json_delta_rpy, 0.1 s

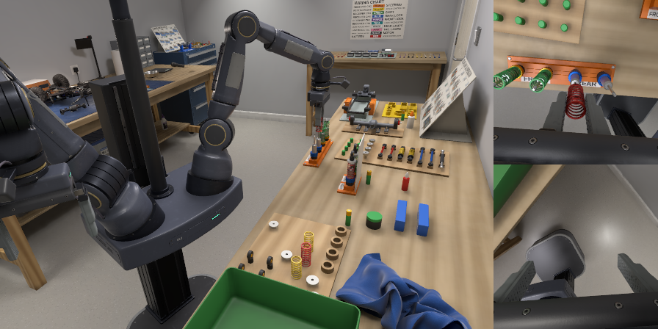R 310 -378 255, 0 1 -100, -39 -92 -1, 110. L 214 579 152, 0 -1 -100, 30 -95 1, 24. Base. Camera 854 -449 589, -64 62 -45, 72 69 -7

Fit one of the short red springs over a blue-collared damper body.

{"left": {"position": {"x": -0.3, "y": -0.7, "z": -8.2}, "grip": 0.17}}
